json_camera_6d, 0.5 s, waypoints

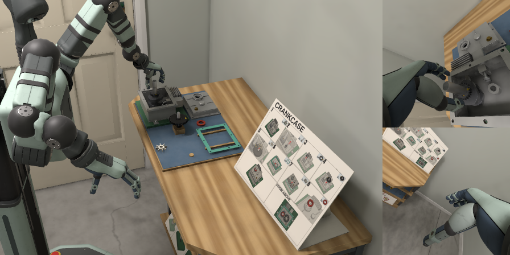R -175 142 1146, 0 81 59, 100 -3 5, 81, tips 13 -10 103, 18 89 104, 3 90 105, -11 90 102. L -149 -181 2049, 0 80 60, -70 43 -57, 58, tips 13 -4 104, 20 -75 105, 5 -75 106, -9 -34 56. Base. Camera 1190, 0 -81 -58
{"right": {"position": [-0.175, 0.142, 1.146], "rotation": [-0.059, -0.584, 0.809, 0.998, -0.035, 0.048], "gripper": 0.081, "thumb": [0.013, -0.010, 0.103], "index": [0.018, 0.089, 0.104], "middle": [0.003, 0.090, 0.105], "ring": [-0.011, 0.090, 0.102]}, "left": {"position": [-0.149, -0.181, 2.049], "rotation": [0.712, 0.419, -0.563, -0.702, 0.427, -0.570], "gripper": 0.058, "thumb": [0.013, -0.004, 0.104], "index": [0.020, -0.075, 0.105], "middle": [0.005, -0.075, 0.106], "ring": [-0.009, -0.034, 0.056]}, "base": [0.000, 0.000, 0.000]}

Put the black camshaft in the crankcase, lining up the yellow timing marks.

{"right": {"position": [-0.174, 0.143, 1.145], "rotation": [-0.059, -0.586, 0.808, 0.998, -0.035, 0.048], "gripper": 0.081, "thumb": [0.013, -0.010, 0.103], "index": [0.018, 0.089, 0.104], "middle": [0.003, 0.090, 0.105], "ring": [-0.011, 0.090, 0.102]}, "left": {"position": [-0.102, -0.131, 1.986], "rotation": [0.737, 0.401, -0.543, -0.676, 0.435, -0.596], "gripper": 0.081, "thumb": [0.013, 0.011, 0.103], "index": [0.019, -0.089, 0.104], "middle": [0.005, -0.090, 0.106], "ring": [-0.009, -0.034, 0.055]}, "base": [0.000, 0.000, 0.000]}
